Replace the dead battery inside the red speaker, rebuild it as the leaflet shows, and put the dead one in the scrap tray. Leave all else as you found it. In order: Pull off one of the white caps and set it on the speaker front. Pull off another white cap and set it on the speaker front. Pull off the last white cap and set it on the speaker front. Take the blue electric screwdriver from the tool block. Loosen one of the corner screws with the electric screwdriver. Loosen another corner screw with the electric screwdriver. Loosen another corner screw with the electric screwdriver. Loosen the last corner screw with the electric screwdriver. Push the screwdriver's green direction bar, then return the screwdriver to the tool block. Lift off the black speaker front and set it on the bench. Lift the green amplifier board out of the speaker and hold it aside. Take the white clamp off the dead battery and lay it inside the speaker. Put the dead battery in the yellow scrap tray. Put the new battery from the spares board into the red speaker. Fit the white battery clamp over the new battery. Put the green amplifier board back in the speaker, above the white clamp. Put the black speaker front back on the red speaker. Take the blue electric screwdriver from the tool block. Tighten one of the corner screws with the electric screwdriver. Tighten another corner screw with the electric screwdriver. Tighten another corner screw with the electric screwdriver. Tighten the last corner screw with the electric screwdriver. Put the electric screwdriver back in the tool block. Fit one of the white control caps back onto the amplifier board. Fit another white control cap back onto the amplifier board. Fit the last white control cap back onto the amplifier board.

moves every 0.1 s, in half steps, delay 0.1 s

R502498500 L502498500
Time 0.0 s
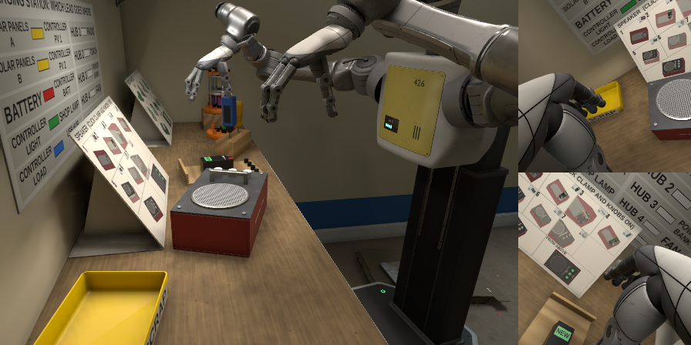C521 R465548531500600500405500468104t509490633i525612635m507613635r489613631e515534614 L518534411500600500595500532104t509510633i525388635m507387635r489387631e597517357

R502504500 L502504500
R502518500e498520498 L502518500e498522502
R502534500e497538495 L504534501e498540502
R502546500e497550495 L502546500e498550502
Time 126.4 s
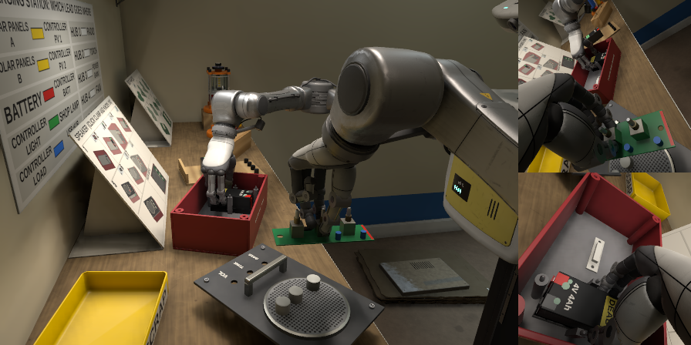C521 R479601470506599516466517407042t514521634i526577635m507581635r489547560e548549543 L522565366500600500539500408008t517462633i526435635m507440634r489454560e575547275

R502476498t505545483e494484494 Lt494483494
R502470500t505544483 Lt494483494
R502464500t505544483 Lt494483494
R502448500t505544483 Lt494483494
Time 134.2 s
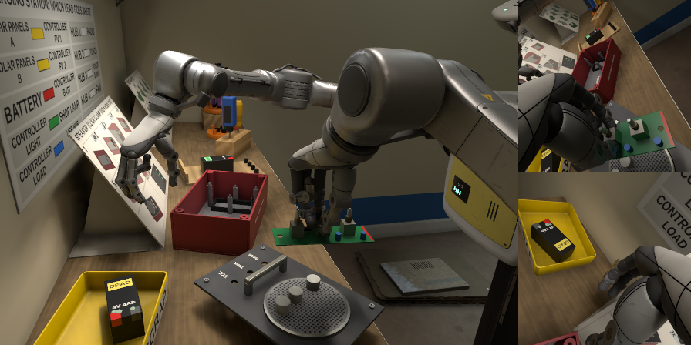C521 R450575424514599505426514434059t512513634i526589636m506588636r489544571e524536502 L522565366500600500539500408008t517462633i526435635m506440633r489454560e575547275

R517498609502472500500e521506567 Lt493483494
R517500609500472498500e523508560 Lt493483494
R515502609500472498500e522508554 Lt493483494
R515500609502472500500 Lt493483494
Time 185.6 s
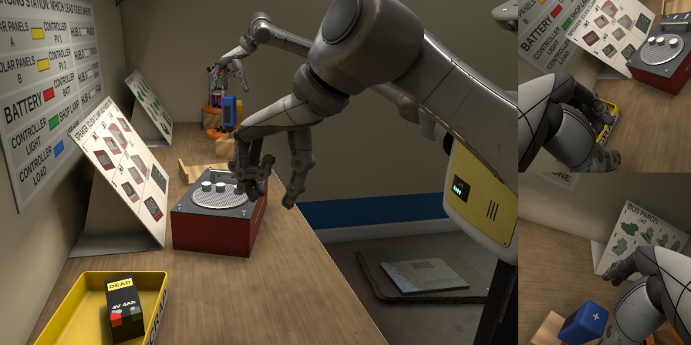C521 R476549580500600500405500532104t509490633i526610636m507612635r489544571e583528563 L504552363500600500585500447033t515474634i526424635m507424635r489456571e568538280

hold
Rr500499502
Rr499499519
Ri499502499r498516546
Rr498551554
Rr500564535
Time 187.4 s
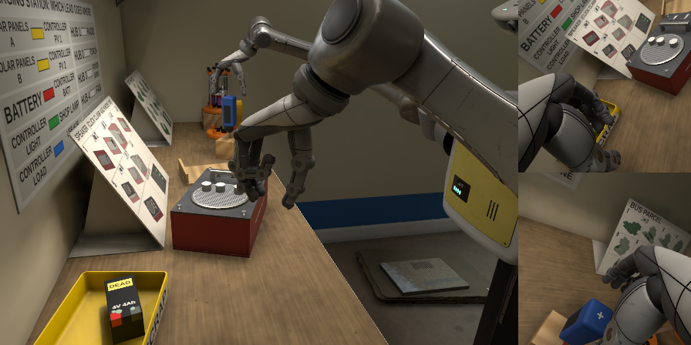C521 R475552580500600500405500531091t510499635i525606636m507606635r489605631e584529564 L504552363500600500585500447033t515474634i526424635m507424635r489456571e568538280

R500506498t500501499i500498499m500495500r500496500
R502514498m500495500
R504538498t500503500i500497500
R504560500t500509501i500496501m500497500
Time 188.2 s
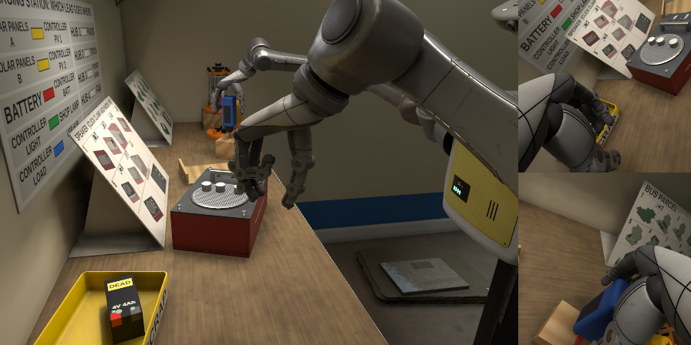C521 R475570580500600500405500531083t511502634i525601636m507601635r489601631e587532566 L503552363500600500585500447033t515474634i526424635m507424635r489456571e568538280

Rt500499500
Rt500503500i500498500m500498500r500498500
Rt501505500i500496500m500495500r500495500
Ri500496500r500495500
Rt501505500i500496500m500495500r500495500
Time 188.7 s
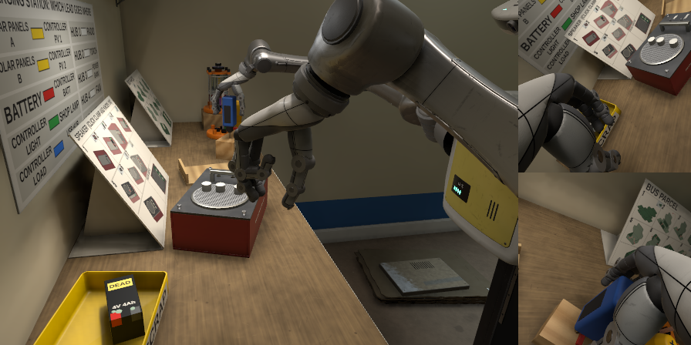C521 R475570580500600500405500531075t511506634i525597636m507597635r489597631e587533566 L504552363500600500585500447033t515474634i526424635m507424635r489456571e568538280

Rt501505500i500496500m500495500r500495500
Rt501505500i500495500m500495500r500495500
Rt501505500i500495500m500495500r500495500
Rt501505500i500495500m500495500r500495500
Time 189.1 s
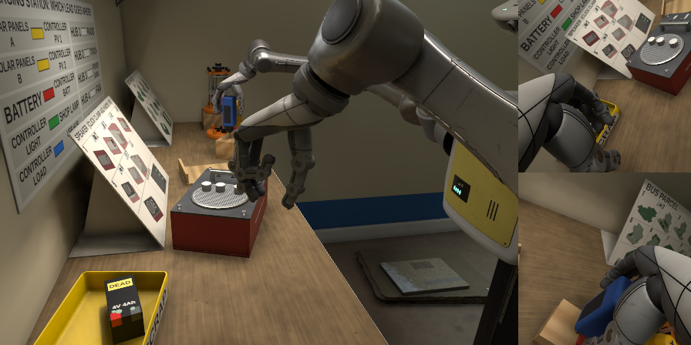C521 R475570580500600500405500531065t512511634i525592635m507592635r489592631e587533566 L504552363500600500585500447033t515474634i526424635m507424635r489456571e568538280

Rt501504500i500495500m500495500r500495500
Rt501504500i500495500m500495500r500495500
Rt501504500i500495500m500495500r500495500
Rt501504500i500495500m500495500r500495500
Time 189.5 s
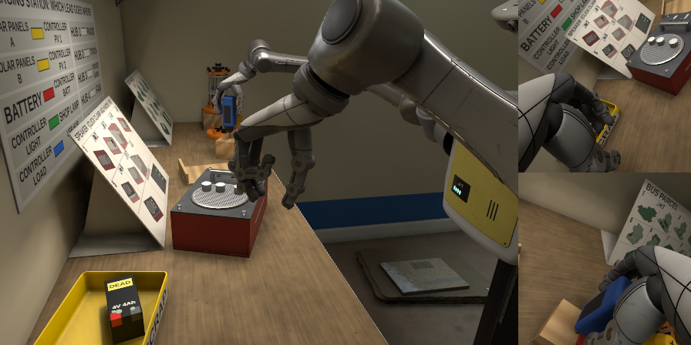C521 R475570580500600500405500531053t513516634i524586636m507585636r489585631e587532566 L504552363500600500585500447033t515474634i526424635m507424635r489456571e568538280

Rt501503500i500495500m500495500r500495500
Rt501503501i500495500m500495500r500495500
Rt500503501i500495500m500495500r500495500
Rt501504500i500495500m500495500r500495500
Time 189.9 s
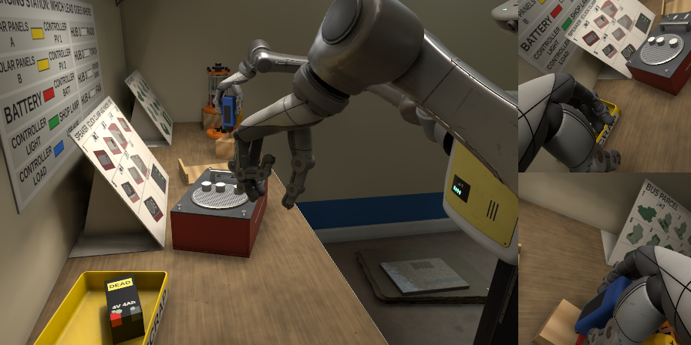C521 R475570580500600500405500531041t514521634i524578636m507578636r489578631e587532566 L504552363500600500585500447033t515474634i526424635m507424635r489456571e568538280

Rt500501500i500495500m500495500r500495500
Rt500503499i500498499m500499499r500495500
Rt502522495i499490497m500495498r500498499
Rt504539488i499482495m500491497r500495499
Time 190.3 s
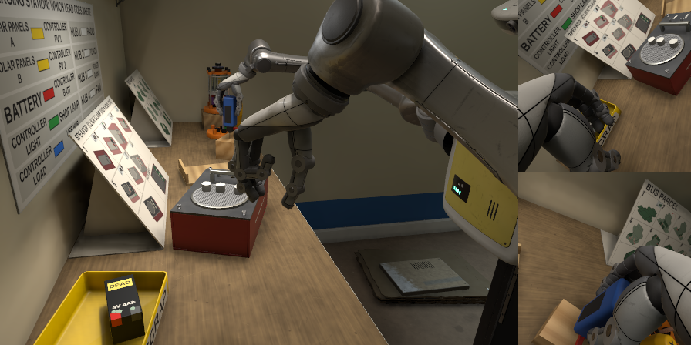C521 R475570580500600500405500531038t514521634i524575635m507575635r489574632e587533566 L504552363500600500585500447033t515474634i526424635m507424635r489456571e568538280

Rt506547482i498477493m499487496r500494498
Rt505545482i498476492
Rt505545482i497475492m499485495r500493498
Rt505544482
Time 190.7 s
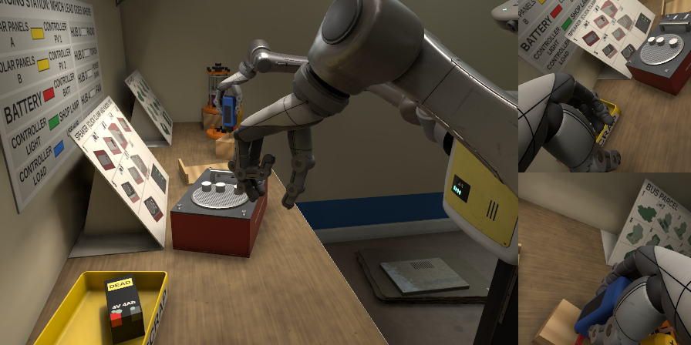C521 R475570580500600500405500531036t514524634i525575635m506576635r489575631e587532566 L504552363500600500585500447033t515474634i526424635m507424635r489456571e568538280

Rt505544482
R502490498t505544482i499474491
R502468498t505544482
R502440498t505544482
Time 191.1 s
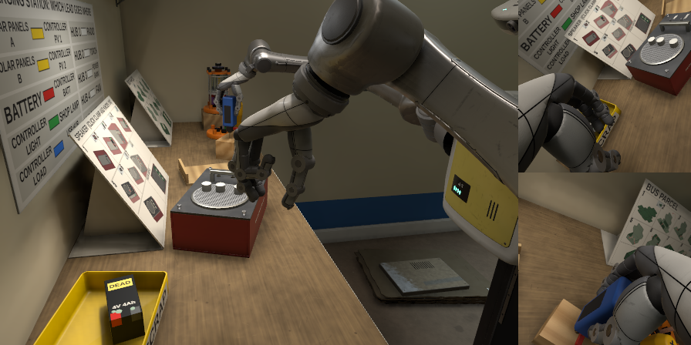C521 R475569580500600500405500531036t514524634i525575635m506576635r489575631e587532566 L503552363500600500585500447033t515474634i526424635m507424635r489456571e568538280

R504414498t505544482
R504400494t505544482
R503398488502498500500t505544482
R508412473502496500500t505544482
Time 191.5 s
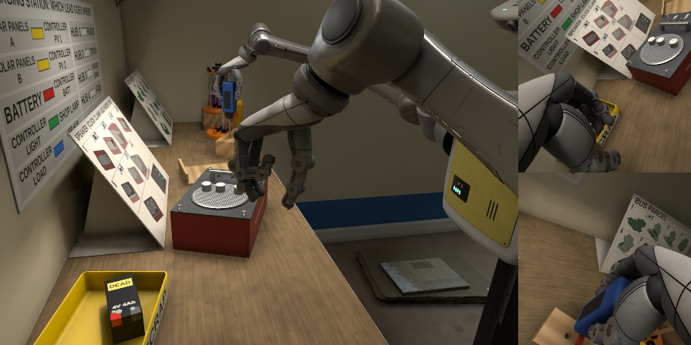C521 R475549579500600500405500530036t514524634i525575635m506576635r489575631e582529563 L504552363500600500585500447033t515474634i526424635m507424635r489456571e568538280

R517446442500492500500t504544482e504480496
R525476414500488500500t504544482
R530490403500486502500t504544482
R530494401500486500500t504544482
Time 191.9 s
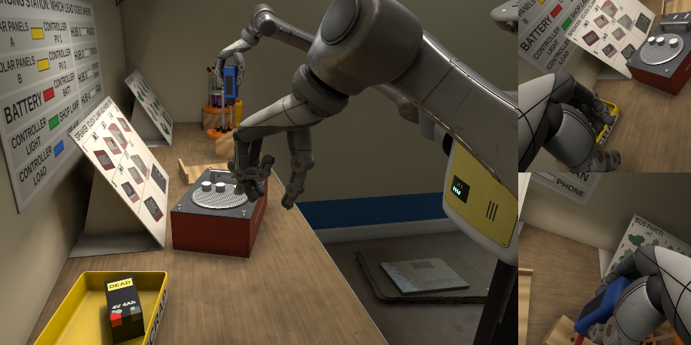C521 R479542564499600500403499523036t514524634i525575635m506576635r489575631e587525564 L504552363500600500585500447033t515474634i526424635m507424635r489456571e568538280

R528496401498486500500t504544482
R526494402498486500500t504544482
R528494401498486498500t504544482
R528496401498486498500t504544482
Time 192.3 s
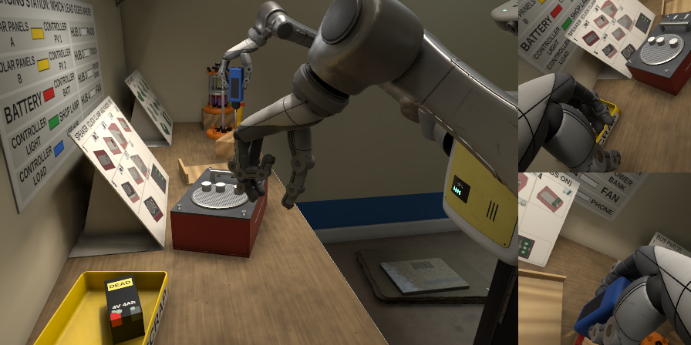C521 R485542543499600500401499513036t514524634i525575635m506576635r489575631e590524565 L503552363500600500585500447033t515474634i526424635m507424635r489456571e568538280

R528496401498484500500t504544482
R528494401498484500500t504544482
R528494401498486500500t504544482e479498494
R528494399498486500500t504544482e475498492
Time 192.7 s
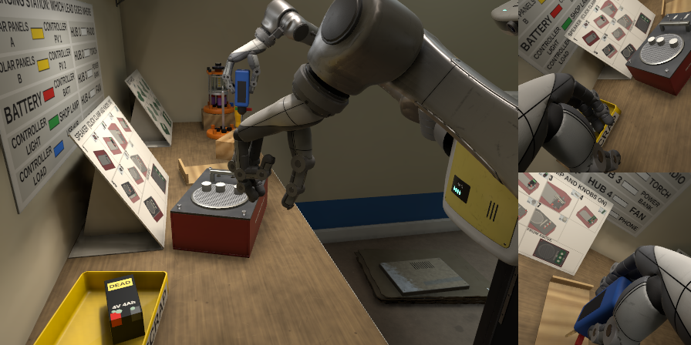C521 R489541525499600500400499503036t514524634i525575635m506576635r489575631e589523564 L504552363500600500585500447033t515474634i526424635m507424635r489456571e568538280

R528496399498486500500t504544482
R528496401498486498500t504544482
R526496402498486498500t504544482
R526494402500486500500t504544482
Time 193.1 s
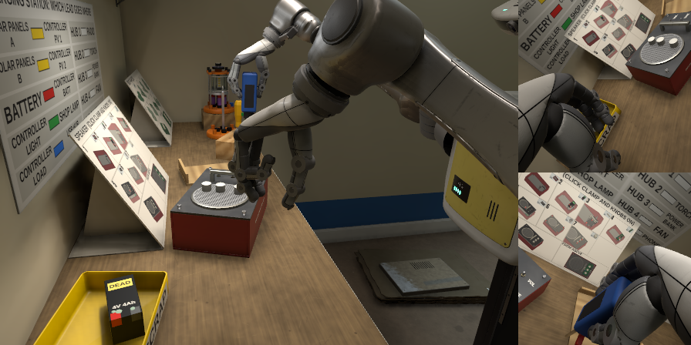C521 R495541504499600499400499494036t514524634i525575635m506576635r489575631e582524562 L504552363500600500585500447033t515474634i526424635m507424635r489456571e568538280

R528494401500486500500t504544482
R528494403498486500500t504544482
R527494406498486500500t504544482
R523498416498486500500t504544482
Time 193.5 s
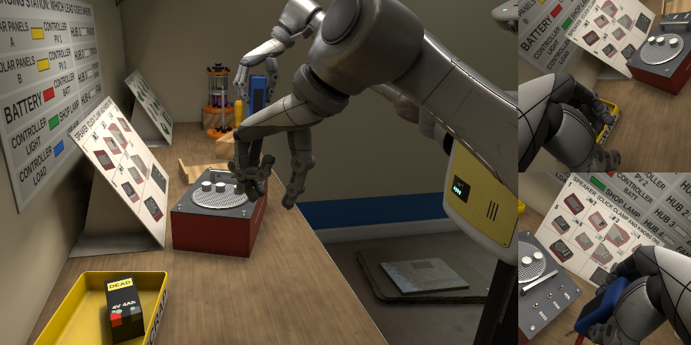C521 R501541483499600499401499483036t514524634i525575635m506576635r489575631e571525557 L504552363500600500585500447033t515474634i526424635m507424635r489456571e568538280

R517512442t504544482e466502481
R512520469500496498500t504544482
R507512489t504544482
R504502498498498500500t504544482
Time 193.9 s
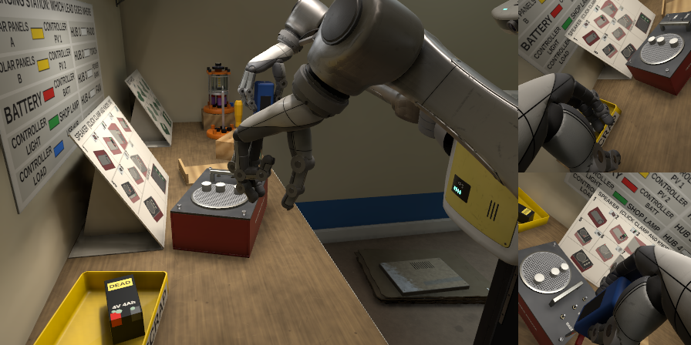C521 R503544472499600499403499478036t514524634i525575635m506576635r489575631e566525554 L504552362500600500585500447033t515474634i526424635m507424635r489456571e568538280

Rt504544482
Rt504544482
Rt504544482
Rt504544482
R502498502t503544482
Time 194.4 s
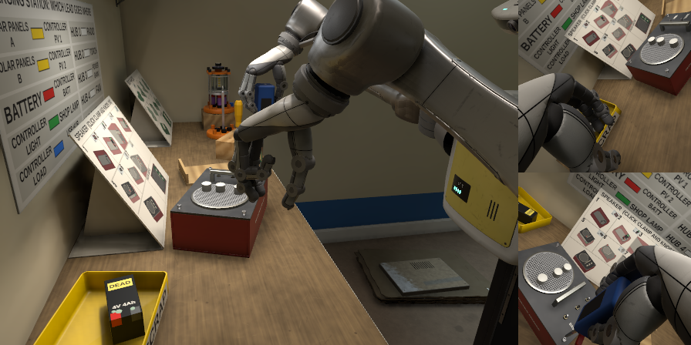C521 R503544472499600498403499477036t514524634i525575635m506576635r489575631e566525555 L504552362500600500585500447033t515474634i526424635m507424635r489456571e568538280

Rt503544482r501492498
R502498502t503544482
Rt503544482m500486495
Rt503544482
Rt503544482
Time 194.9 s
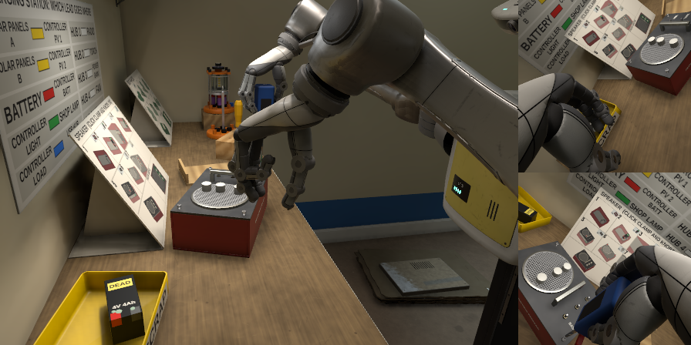C521 R503544473499600498403499477036t514524634i526575635m507576635r489575631e567525555 L504552363500600500585500447033t515474634i526424635m507424635r489456571e568538280

R502496500502500500500t503544482
Rt503544482
R502500500502502498500t503544482
R504506500t503544482
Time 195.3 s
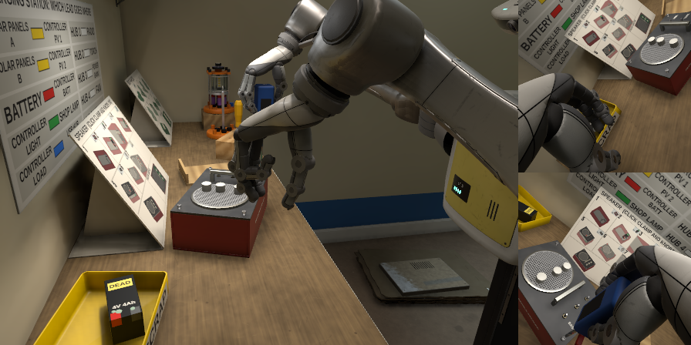C521 R503545473500600499403500478036t514524634i526575635m507576635r490575631e566525554 L504552363500600500585500447033t515474634i526424635m507424635r489456571e568538280

R504512500t503544482
R504516500t504544482
R502514500t504544482
R500516500t504544482
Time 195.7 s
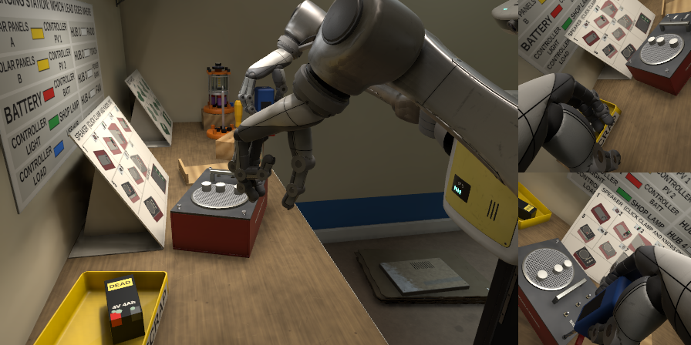C521 R504546473500600499402499478036t514523634i526575635m507575635r490575631e566526555 L504552362500600500585500447033t515474634i526424635m507424635r489456571e568538280

R500516502t504544482
Rt504544482
Rt504544482
Rt504544482
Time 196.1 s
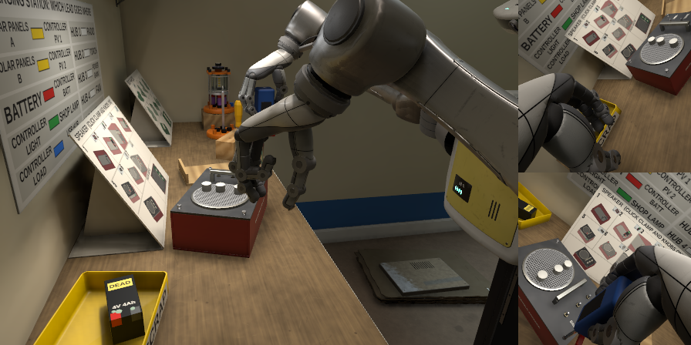C521 R503546473500600499402499478036t514523634i526575635m507575635r490575631e566526555 L504552362500600500585500447033t515474634i526424635m507424635r489456571e568538280

Rt504544482
Rt504544482
Rt504544482
Rt504544482
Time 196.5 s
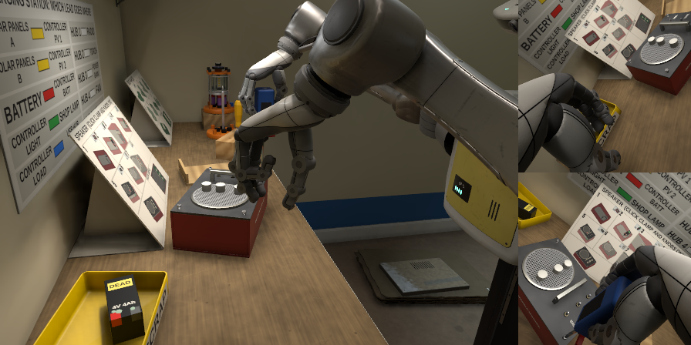C521 R503547473500600499402499478036t514523634i526575635m507575635r490575631e566526555 L504552362500600500585500447033t515474634i526424635m507424635r489456571e567538280

Rt504544482
Rt504544482
R502514502t504544482
Rt504544482
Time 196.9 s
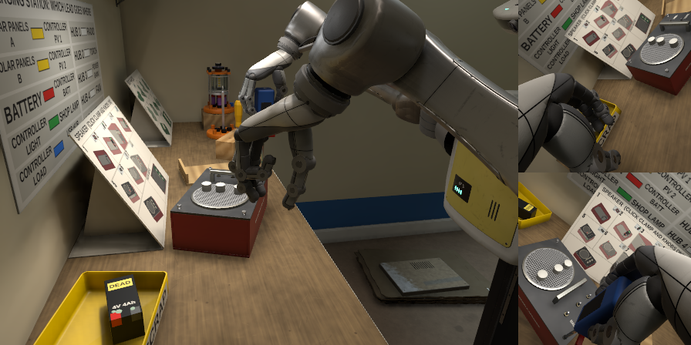C521 R503547473500600499402499478036t514523634i526575635m507575635r490575631e566527555 L504552362500600500585500447033t515474634i526424635m507424635r489456571e567538280

Rt504544483
Rt504544483
R502514502t504544482
Rt504544482
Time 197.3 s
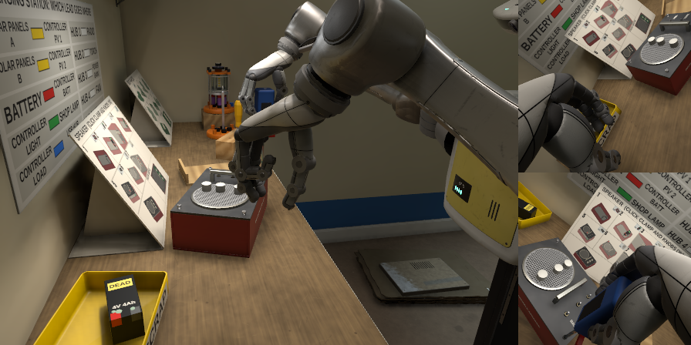C521 R503547473500600499402499478036t514523634i526575635m507575635r490575631e566527555 L504552362500600500585500447033t515474634i526424635m507424635r489456571e568538280

R502514502t504544483
Rt504544483
R502514502t504544483
Rt504544482
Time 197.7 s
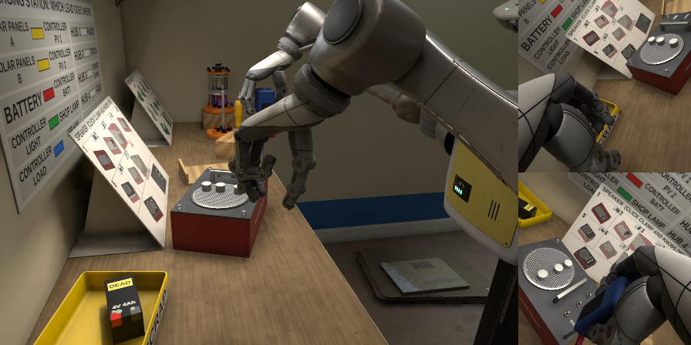C521 R503547473500600499402499478036t514523634i526575635m507575635r490575631e566527555 L504552362500600500585500447033t515474634i526424635m507424635r489456571e568538280

Rt504544483
Rt504544483
Rt504544483
Rt504544482i496475491
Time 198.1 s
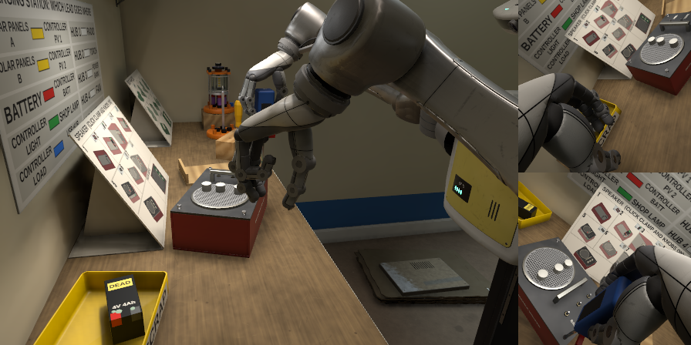C521 R504547473500600499402499478036t514523634i526575635m507575635r490575631e566527555 L504552362500600500585500447033t515474634i526424635m507424635r489456571e567538280

Rt504544482
Rt504544483
Rt504544483
Rt504544483i499475492
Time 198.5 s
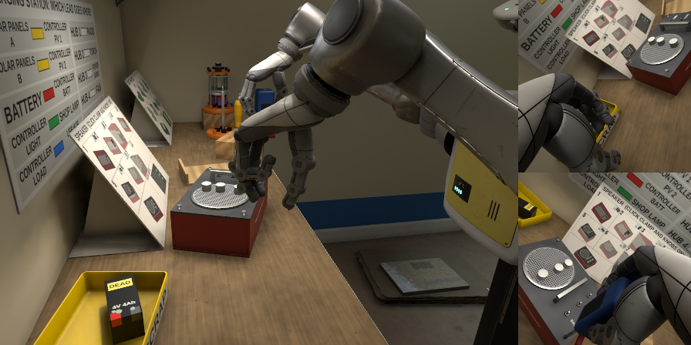C521 R504548473500600499402499478036t514523634i523575635m507575635r489575631e566527555 L504552362500600500585500447033t515474634i526424635m507424635r489456571e568538280

Rt504544483
R502512502t504544483r500492497
R502512502500502500500t504544483
Rt504544483
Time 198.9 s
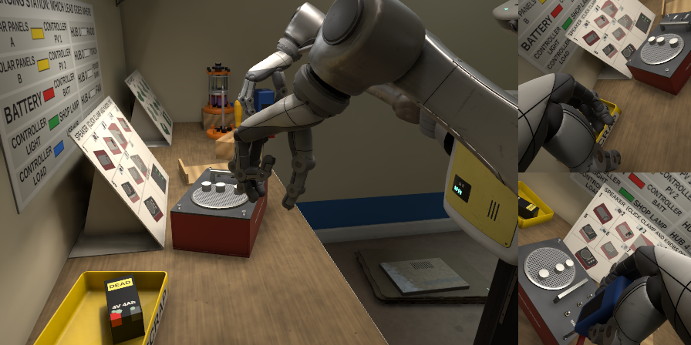C521 R503548472500600499403499476036t514523634i526574635m508576635r490575631e566527555 L504552362500600500585500447033t515474634i526424635m507424635r489456571e568538280

Rt504544483r500493498
Rt504544483
R502506502t504544483
R502498502t504544483
R502494502500494500500t504544483
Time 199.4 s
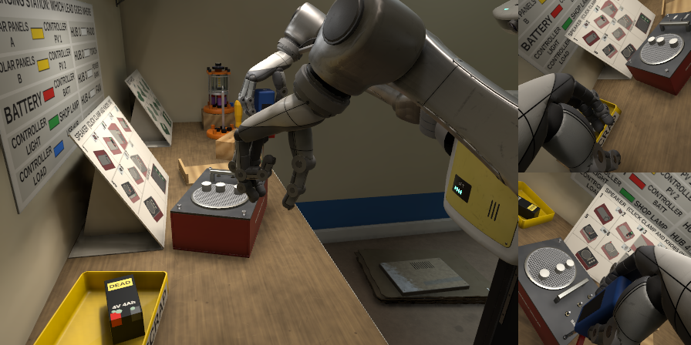C521 R503547472500600499403500476036t514523634i526574635m508576635r490576631e566527555 L504552362500600500585500447033t515474634i526424635m507424635r489456571e568538280

R502494504500482500500t505544483
R504490504500480500500t505544482
R504486500500486502500t505544483i497475491
R501476492500494502500t505544483
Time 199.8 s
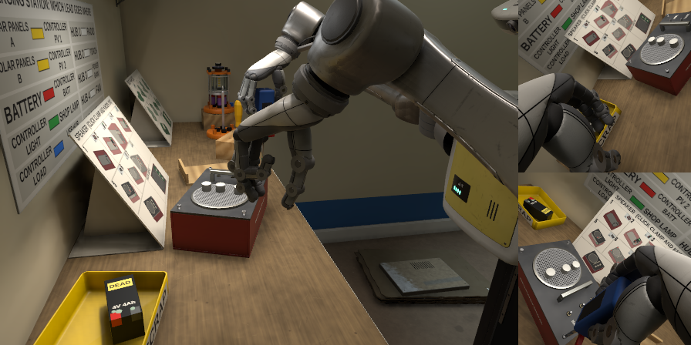C521 R504546473500600500407500464036t514523634i525575635m507575635r489575631e568527556 L504552363500600500585500447033t515474634i526424635m507424635r489456571e568538280

R499464482t505544483
R495468456500504500500t505544483
R490482425500506500500t505544483
R486494405500508500500t504544483
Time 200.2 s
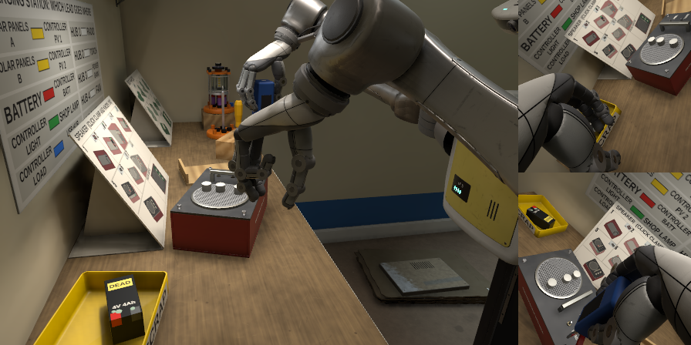C521 R502541464500600499406500465036t514523634i524575635m507575635r489575631e559525549 L504552363500600500585500447033t515474634i526424635m507424635r489456571e568538280

R486496399500508500500t504544483
R486494401500508502500t504544483
R488494403500508502500t504544483
R488496403500508502500t504544483e439486413
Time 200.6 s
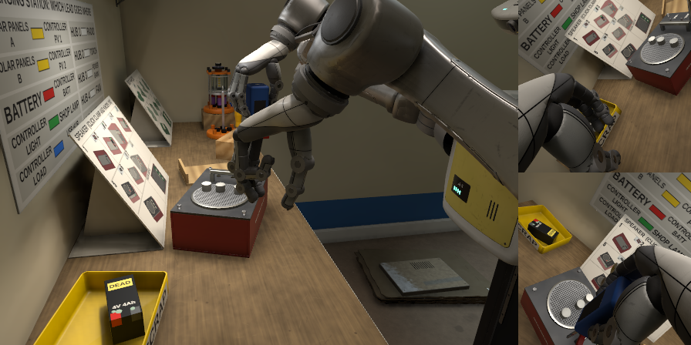C521 R498541443500600500404500471036t514523634i524575635m507575635r489575631e542524531 L503552362500600500585500447033t515474634i526424635m507424635r489456571e568538280

R486496403500506502500t504544483e445488410
R486494403500506502500t504544483e451490410
R487496407498508500500t504544483e459490411
R490506431498506500500t504544483
